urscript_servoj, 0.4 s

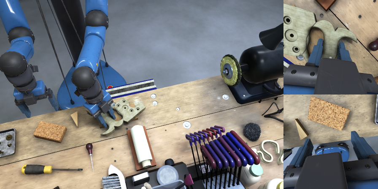R joints -8 34 89 0 -111 8, 641 -133 93, 21 3 -98, 1 -100 -3, 94. L joints -15 44 59 -15 -89 47, 718 100 38, 29 19 -94, 55 -83 0, 37. Torso joints 706. Camera 1134 128 837, -52 14 -84, 26 97 0
servoj([-0.1469, 0.5905, 1.5567, 0.0010, -1.9318, 0.1452]) # right
rq_move(0) # right
servoj([-0.2687, 0.7630, 1.0346, -0.2607, -1.5608, 0.8245]) # left
rq_move(154) # left
set_torso([0.706])

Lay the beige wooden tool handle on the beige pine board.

servoj([-0.2686, 0.7638, 1.0319, -0.2604, -1.5581, 0.8250]) # left
rq_move(103) # left
